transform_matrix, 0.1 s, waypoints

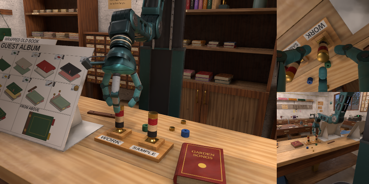R 526 -12 110, 0 0 -100, -99 -16 0, 54, tips 0 -35 152, 30 17 152, -31 18 152. Base. Camera 1108 205 320, -93 -26 -27, -27 96 3
matrix: 0.164 -0.986 0.003 0.526 -0.986 -0.164 -0.001 -0.012 0.002 -0.003 -1.000 0.110; gripper: 0.054; thumb: 0.000 -0.035 0.152; index: 0.030 0.017 0.152; middle: -0.031 0.018 0.152
base: 0.000 0.000 0.000

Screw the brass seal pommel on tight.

matrix: 0.335 -0.942 0.022 0.526 -0.942 -0.335 -0.002 -0.011 0.009 -0.020 -1.000 0.145; thumb: 0.000 -0.036 0.152; index: 0.031 0.018 0.153; middle: -0.030 0.018 0.152
